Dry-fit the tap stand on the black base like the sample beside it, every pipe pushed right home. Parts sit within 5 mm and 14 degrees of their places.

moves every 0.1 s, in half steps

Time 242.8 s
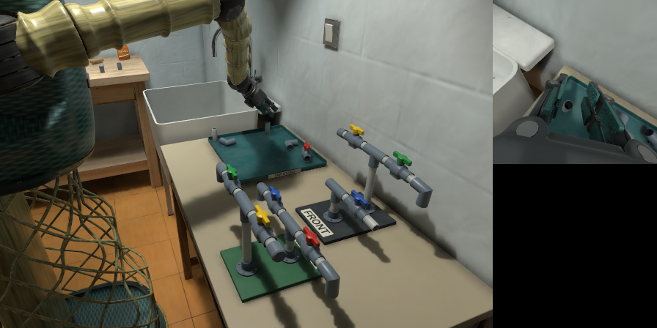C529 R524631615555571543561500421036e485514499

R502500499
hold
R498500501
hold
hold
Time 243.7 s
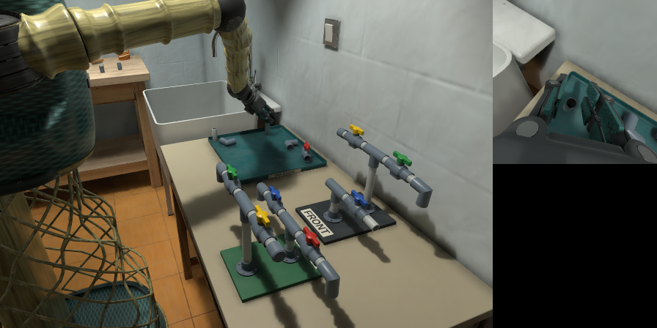C529 R524639615556571544562499422036e485520500

R499542498
R499532498e503532498
R497518499e506524494
R500506500
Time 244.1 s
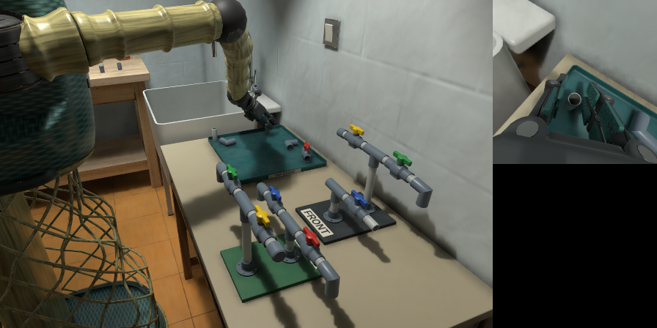C529 R523646615556570544562499422036e486527500

hold
hold
R500500500500500500464
R500500500
hold
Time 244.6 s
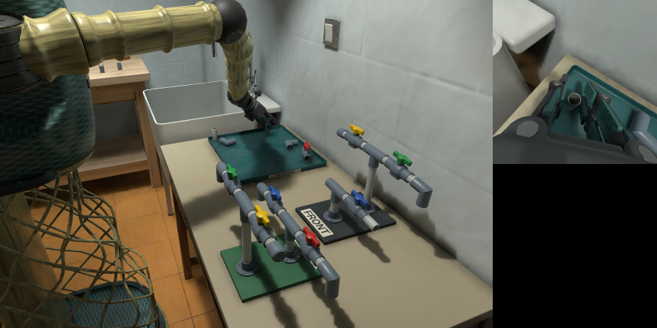C529 R524646615556570544562499422021e486527500

hold
hold
hold
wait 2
R500476500
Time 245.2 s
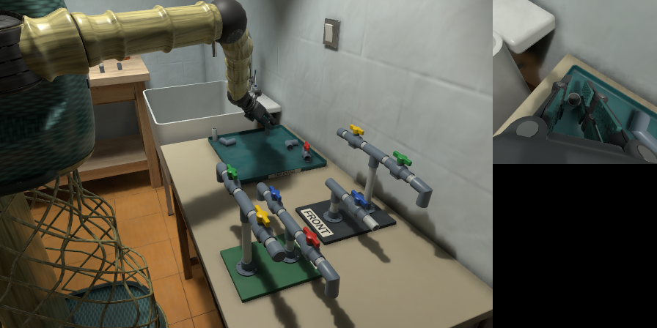C529 R523646615556570544562499422021e486527500

R501452495498500501500
R507446468491496501500
R511456440483492503500
R517470420474486504500
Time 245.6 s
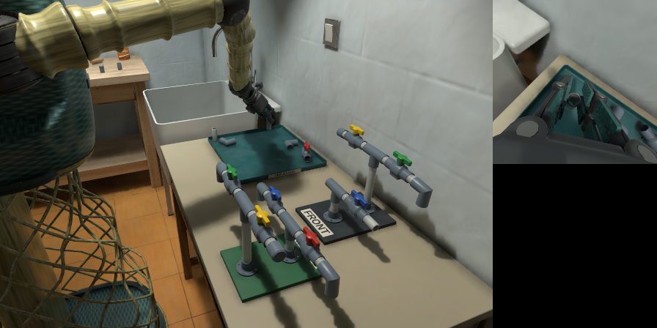C529 R525636607554574540565494425021e488516495

R520484409468484505500
R519492407465484507500
R518494405464484505500
R520496404464484505500
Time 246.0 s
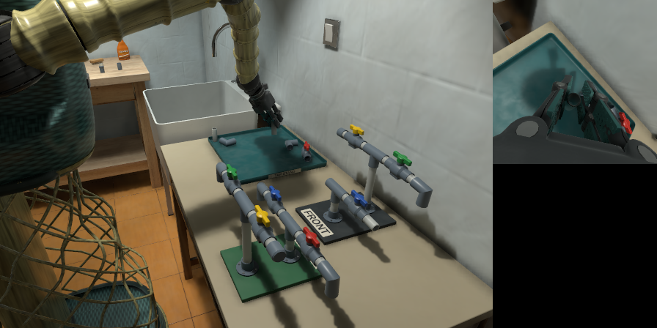C529 R529634587547584527575479437021e490502488

R522498403464484505500
R520498404465484507500
R520502404465484507500e512476465
R520502404464484505500e512484470
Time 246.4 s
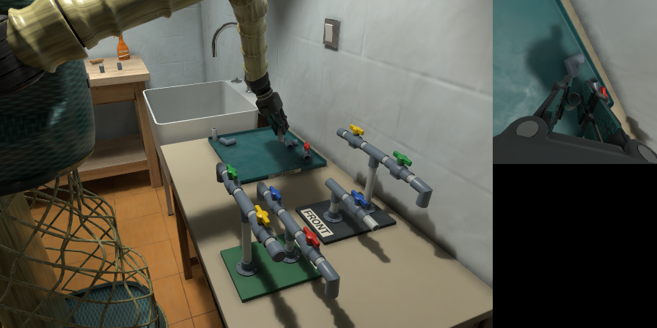C529 R533634569541590512582469451021e492496480

R521500406464484505500e513488467
R520502404464484505500
R520504404464484505500
R520504404464484505500
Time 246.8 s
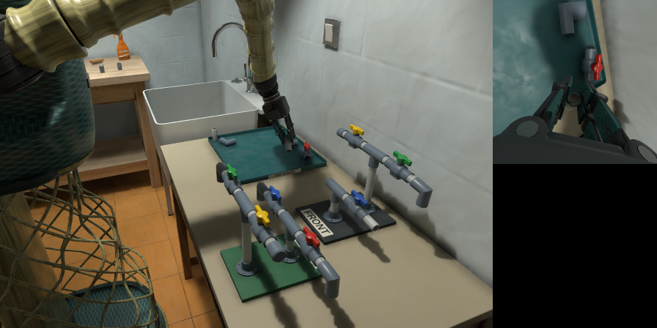C529 R537634549538592493588462470021e495494473

R520502404464484505500
R520502404464482505500
R520504404464482505500
R521504406464484505500
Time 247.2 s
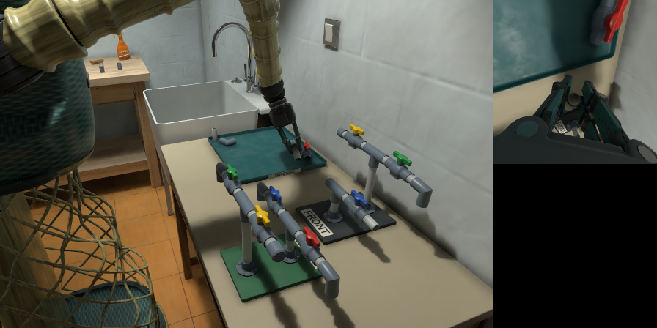C529 R542635526536589473592461494021e497493468

R523502405464484505500
R523502405464484505500e499496498
R523504405464484505500
R521504406464484503500
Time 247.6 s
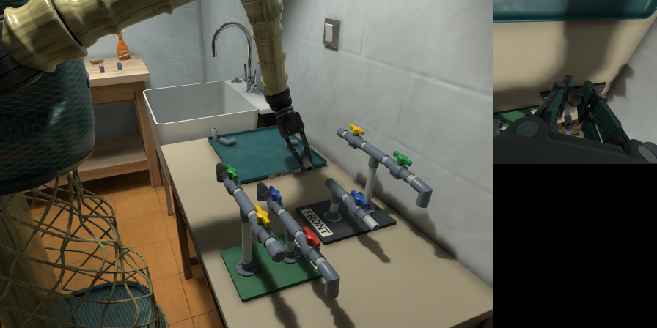C529 R547636506537581455593466515021e497492467

R521504406464484503500
R520502416468484505500
R517502427473488505500
R515502442480492502500
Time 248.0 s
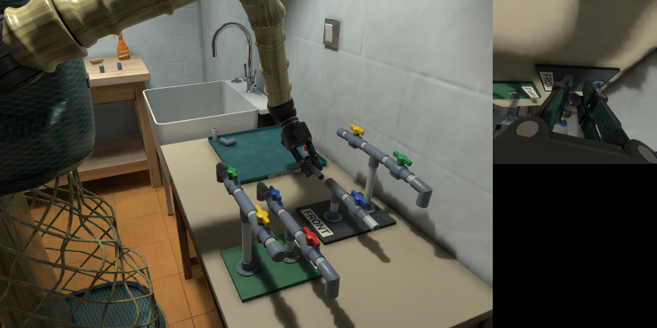C529 R551636489540571443591474531021e498493466

R511502461488496500500
R505500481496498500500
R501500495
hold
hold
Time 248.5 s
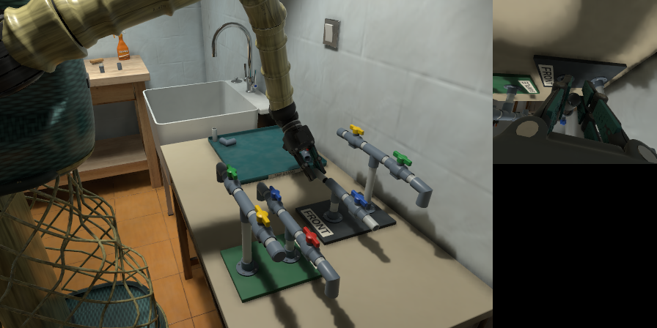C529 R552636485541570441591475533021e498493465

hold
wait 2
R500492496503500501500
R503486489
R505488485505500501500
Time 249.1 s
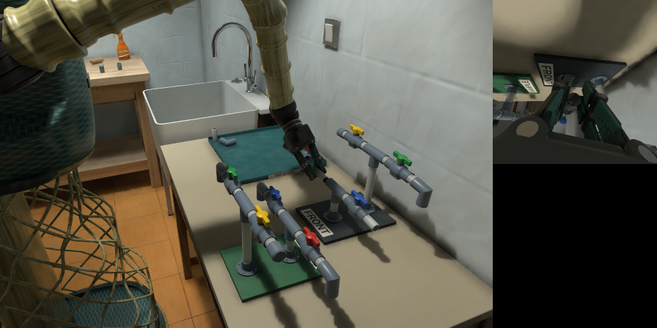C529 R552635484541570442591475533021e498492463

R505494485
R506496487
R504498488
R503498489
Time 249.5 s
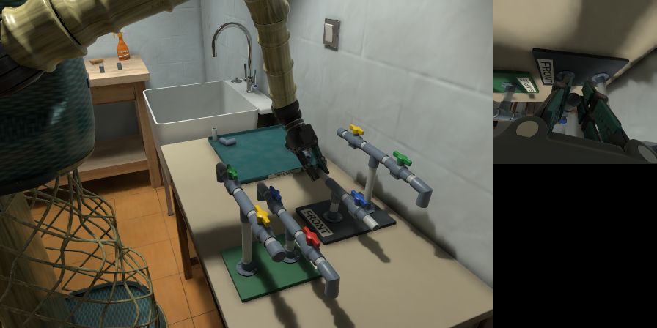C529 R553634481540572443591475532021e499490460

R501500490
R501500495
hold
hold
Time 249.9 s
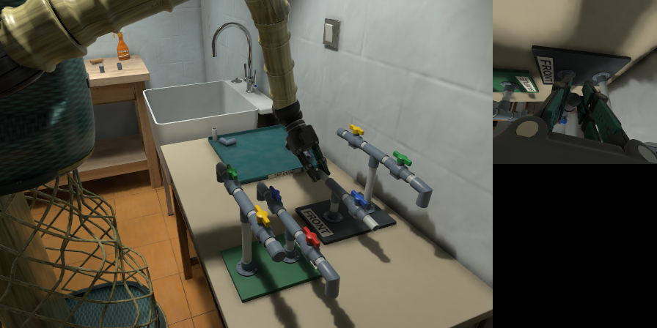C529 R554634480540572443591474532021e499490459

hold
hold
R502500492
R507500484497500499500
R508502479
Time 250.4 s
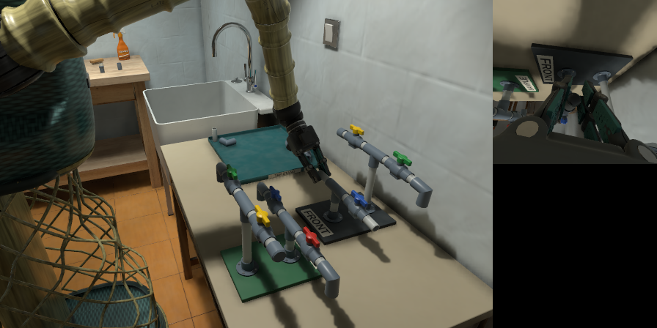C529 R554634478540571443591475533021e499490458

R508502479
R506502483
R507502480500500500500
R507502480503500501500
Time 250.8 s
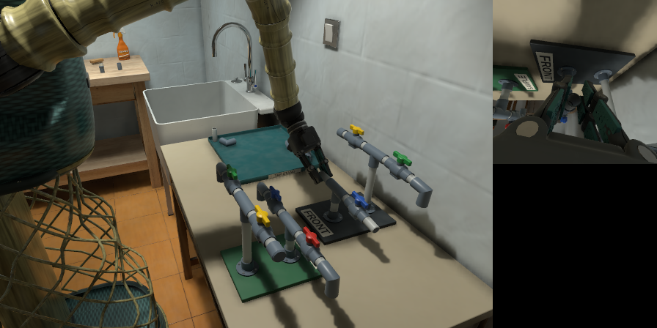C529 R555634477541571443591475533021e500490457

hold
hold
hold
R500500500
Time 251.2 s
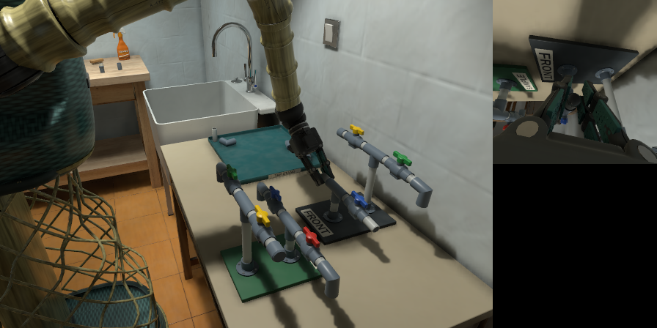C529 R556634474540572444591474533021e500489455

hold
hold
R500502500497500499500
hold
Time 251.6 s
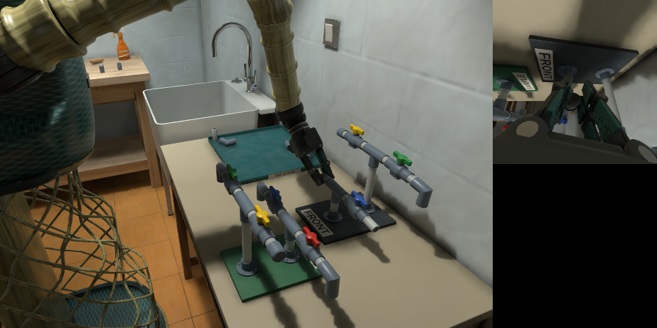C529 R556634474540572443591475533021e500490456

R500504500496500498500
R500502500496500498515
R500502500495500499500
hold
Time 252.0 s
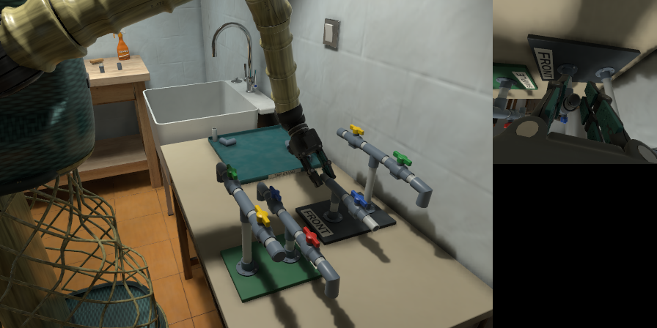C529 R556635474541569441591475533036e500491458

hold
R498500501
hold
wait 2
R495478508
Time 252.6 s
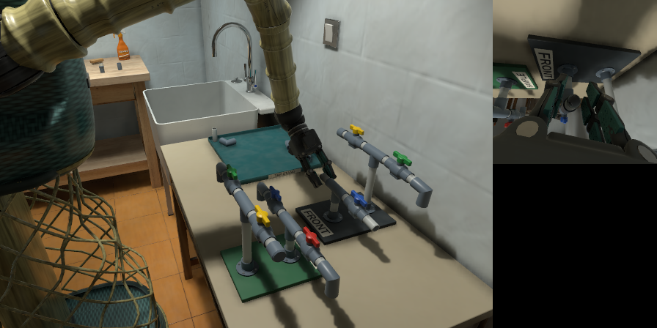C529 R556635474541569441591475533036e500491459

R490456518
R489446539504502502500
R489454560508506505505e487472505
R496470584516510511500e497492499
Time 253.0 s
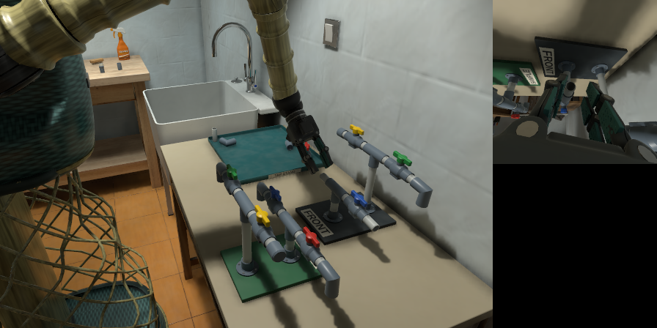C529 R554627480540571442591475532036e497484459

R499490603525512515500e509514492
R503504610529514518500e515532491
R504510609531512517500
R506514611532512518500
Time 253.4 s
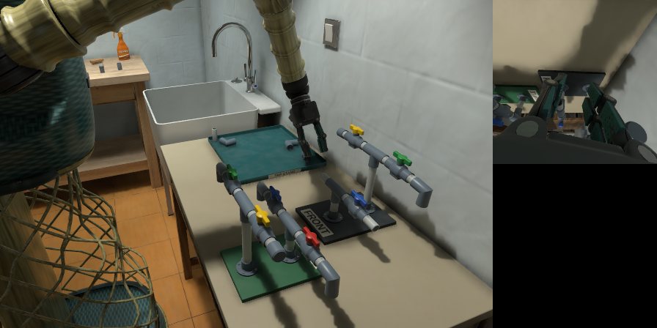C529 R554625505525586455597482518041e499490458

R506518611534512517500
R507524610533510516500
R508528607534510515500
R507530605534510515500
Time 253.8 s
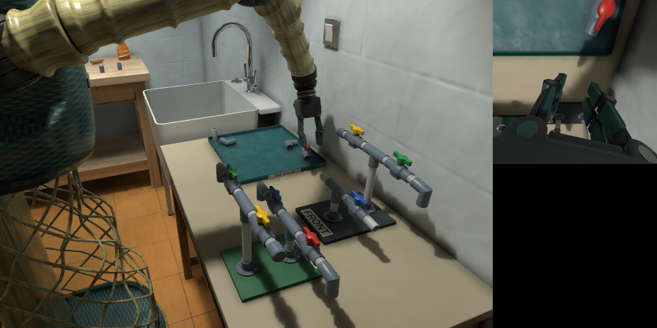C529 R555629529511596474599491507041e503503458

R507534601533510513500
R505538590532510511500
R505540574528510509500e506562510
R504536549519506505500
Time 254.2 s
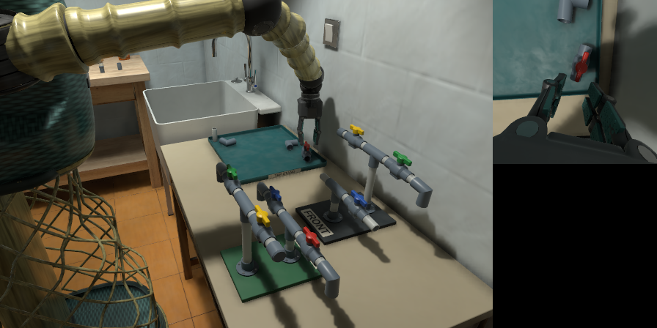C529 R557635546502600493600498499041e505518461

R503528528510502501500
R500516512
hold
hold
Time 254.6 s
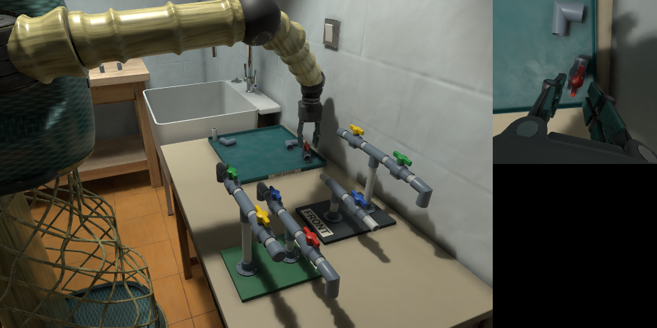C529 R557640551500600499600500497041e505522462

hold
hold
hold
hold
R498524501
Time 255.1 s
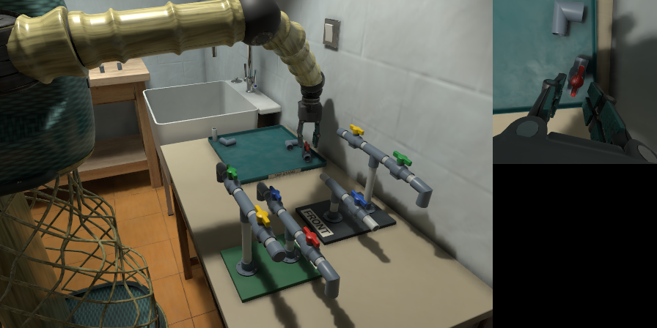C529 R557641551500600500600500497041e505522462

R498546501501498502500
R497556502
R500548500
R497542499
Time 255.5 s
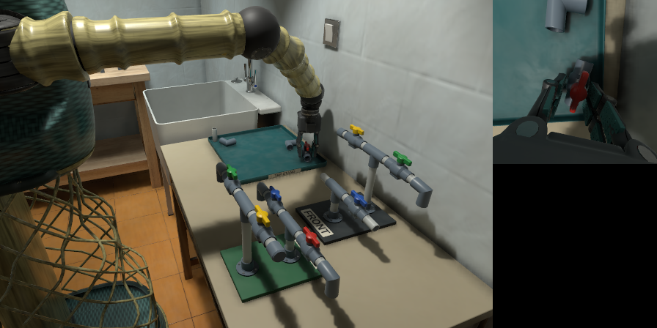C529 R557652551499600500600501498041e505530464

R499534498
R500518500
R500506500
hold
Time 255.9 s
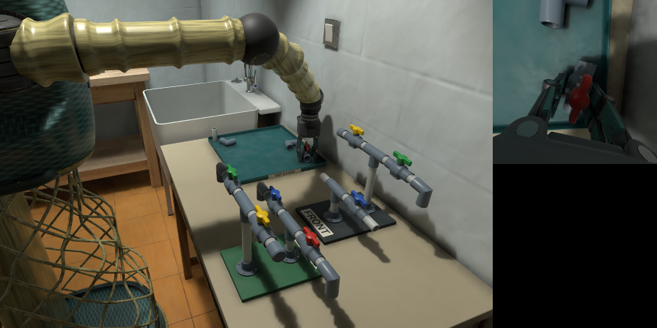C529 R557656551499600500600501498041e505534465

R500498500500500500460
hold
R500500500
hold
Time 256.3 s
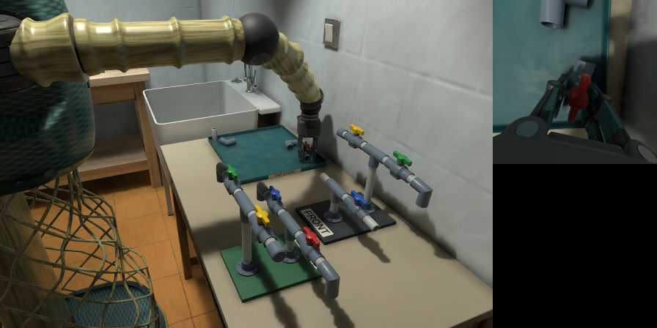C529 R557655551499600500600501498032e505534465

hold
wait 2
R498478501
R498454497
R498434473502496499500e511438463
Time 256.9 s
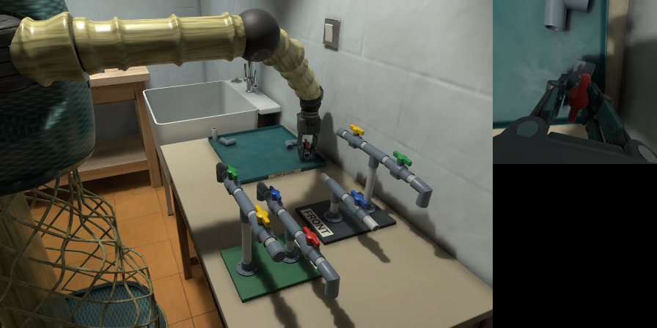C529 R557651551500600500600500498032e505530463

R492434444500492500500e514426441
R490444417501486502500e516430418
R487460400501484502500
R487472392501482502500
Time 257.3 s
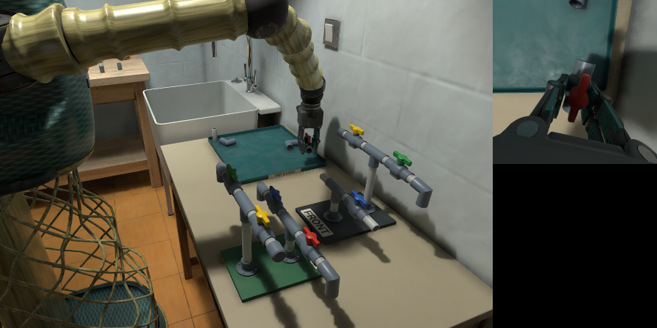C529 R555640535500600501600500507032e508515447

R487476389501480502500
R487480389501482502500
R489484388499482503500
R492488389499480503500e495474403
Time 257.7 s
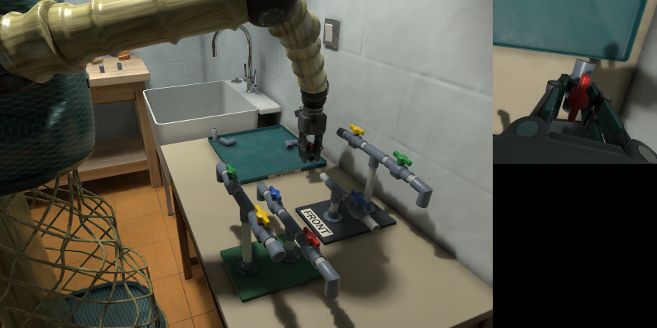C529 R552636515500600502598500519032e509507424

R492492389500482500500e492476405
R495492398500484500500e490482413
R497494413501486502500
R504496437499490503500
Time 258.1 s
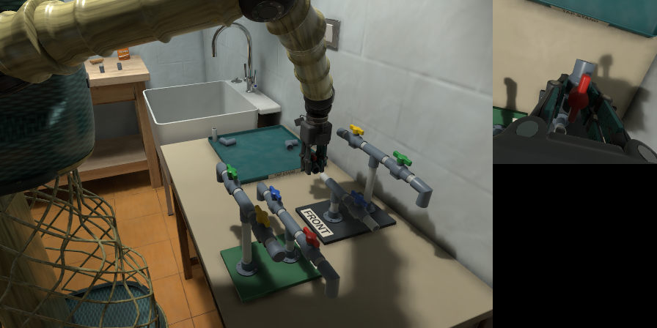C529 R551634492499600503595500531032e507503405

R506500459498496501500
R503500482
R500498496
hold
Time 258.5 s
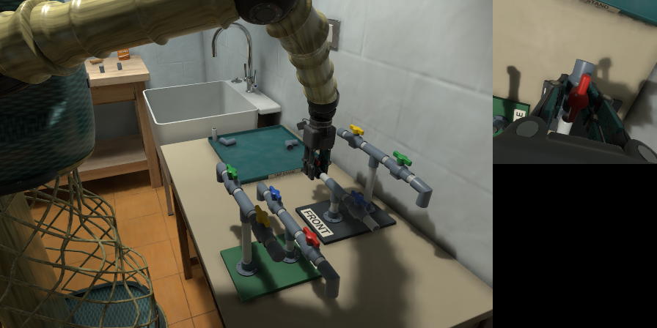C529 R552634484499600502594501534032e506503400

hold
hold
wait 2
R501492495500498500500
R503488489503498501500
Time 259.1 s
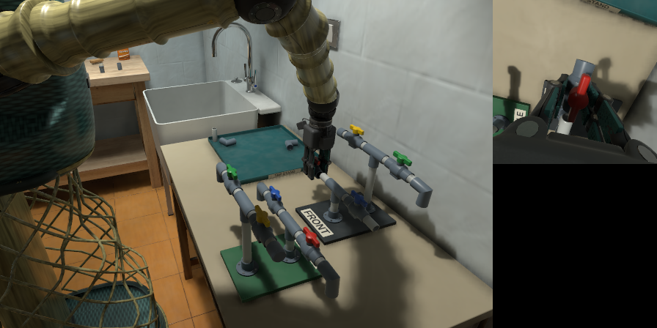C529 R552633484499600502594501535032e506503400

R505490485503498501500
R505496485
R506498487
R504500491
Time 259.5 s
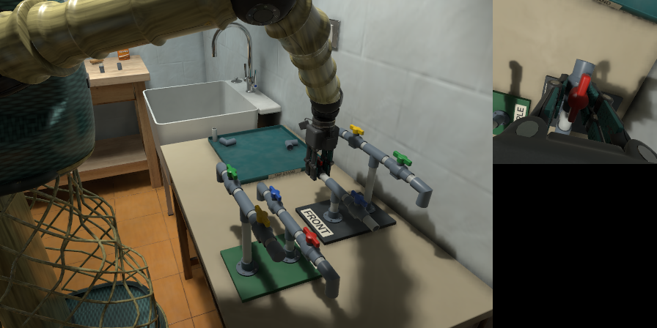C529 R553632481498600503593501536032e506503396

R501500495
hold
hold
hold
hold
